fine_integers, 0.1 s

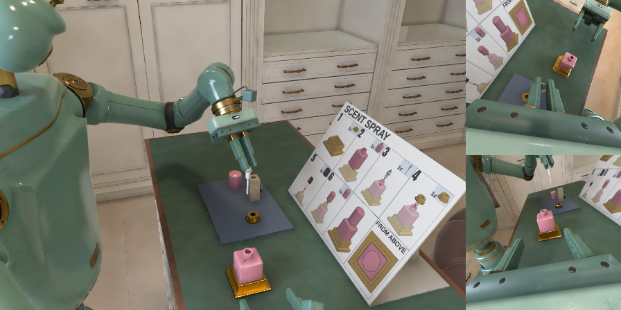R 518 -189 88, -25 95 -21, 97 25 0, 76. L 500 111 194, 34 -57 -75, -85 -52 1, 12. Base. Camera 448 -647 639, 2 87 -49, 100 -2 -1
51819,-18856,8846,-11505,-14927,-9307,7600,49972,11135,19431,23142,-12948,8686,1151,0,0,0

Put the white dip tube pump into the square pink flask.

51806,-18859,8861,-11503,-14924,-9312,7600,48712,5143,19262,21400,-14690,8252,0,-1,9,0
